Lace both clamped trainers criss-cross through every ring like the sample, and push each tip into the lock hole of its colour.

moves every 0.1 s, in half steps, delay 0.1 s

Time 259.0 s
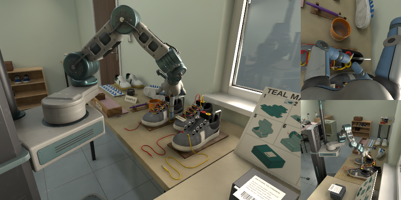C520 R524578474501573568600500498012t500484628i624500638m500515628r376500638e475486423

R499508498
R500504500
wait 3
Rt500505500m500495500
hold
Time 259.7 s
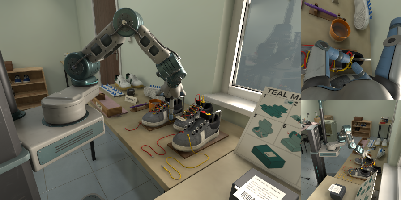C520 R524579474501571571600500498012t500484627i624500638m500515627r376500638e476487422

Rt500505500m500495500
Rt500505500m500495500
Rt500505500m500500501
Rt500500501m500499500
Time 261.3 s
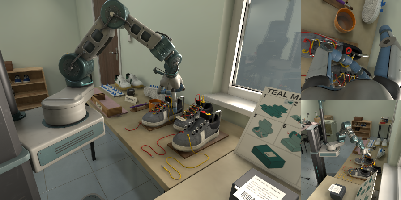C520 R525575471511587548598483508000t500491627i605500652m500509627r394500652e462479431

R505492488447484477500i495500503m500495495r506500503
R504494489447486477500i496500502m500494494r503500501
R502494493445486478500t500504496r502500501
R500496500445484481500i498500501r503500501
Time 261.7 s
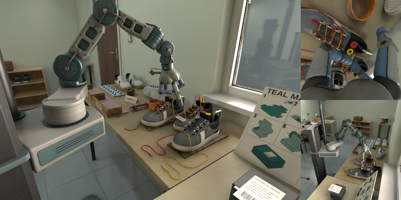C520 R527574467523596516592473528000t500491627i599500655m500509627r399500654e451477441

R498496507445484484500m500493494
R496498508443486485500
R495496509442486486500
R495498509441486489500
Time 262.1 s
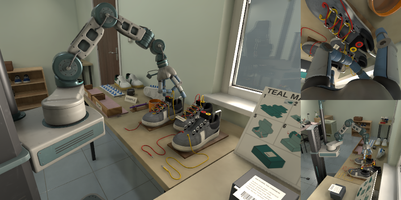C520 R527573467535592482585477548000t500491627i598500656m500509627r402500655e447480454

R496500508444486489500
R498502507448490491500
R498504504458492494500
R500508503473496496500
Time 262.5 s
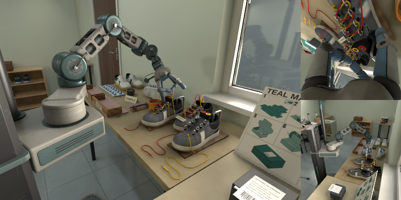C520 R527572467544576453578494562000t500491627i597500656m500509627r402500655e448489470

R500510500487498497500t500503497m500495495r501500501
Rt500502498i499500500m500497497
Ri501500499r499500500
Rm500496496
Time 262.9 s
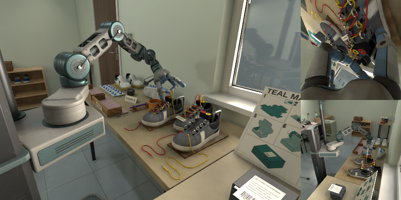C520 R526573468546570445577500564000t500491627i598500656m500509627r403500656e450494475

Rt500503498m500495496
Ri499500500r501500500
Rr501500500
Rt500503497i499500501
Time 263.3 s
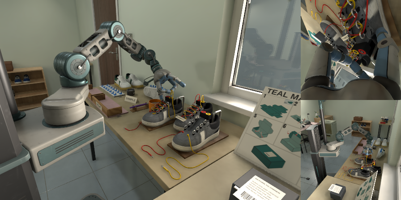C520 R526573468546569445577500564000t500491627i598500655m500509627r402500656e450494475

hold
hold
R499504498
R499506498
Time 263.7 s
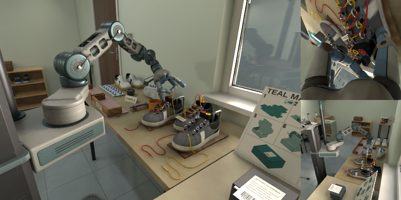C520 R526573468546569445577500564000t500491627i598500656m500509627r403500656e450494475

R499508498
R500508500m500495495
R502508499
hold
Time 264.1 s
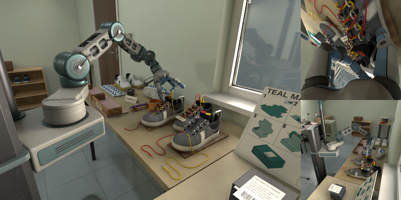C520 R526575468546570445577500564000t500491627i598500656m500509627r403500656e450494475

hold
Rm500494495
Rt500504496m500494494
Rm500493494
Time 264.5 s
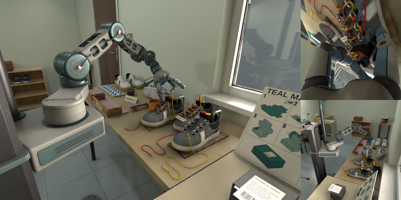C520 R526575468546570445577500564000t500491627i598500656m500509627r403500656e450494475

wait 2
Rt500505495i501500500m500492492r498500499
Rt500508491i502500499m500487486r497500499
Rt500510489i501500499m500484483r498500499
Rt500509491i499500500m500485485r501500500
Rt500507493i497500501m500488488r503500501
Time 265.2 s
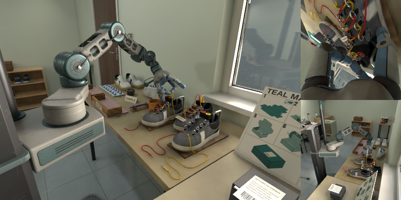C520 R526575468546570445577500564000t500491627i600500655m500508627r401500655e450494475

Rr502500501
hold
hold
R502502499
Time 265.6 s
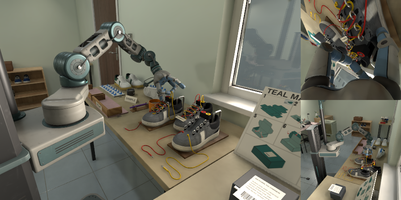C520 R526575468546570445577500564000t500491627i599500655m500508627r403500656e450494475

R502504499
R500504500t500508492
R500506500t500509491m500486485
Rt500510490m500485483
R500508500m500484483
hold
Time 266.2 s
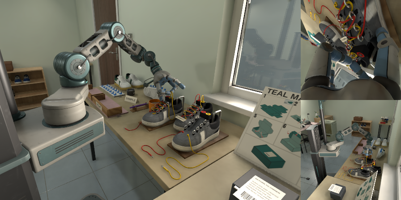C520 R526575468546570445577500564000t500492627i599500655m500508627r403500656e450495475

R500508500
R500510500
hold
hold
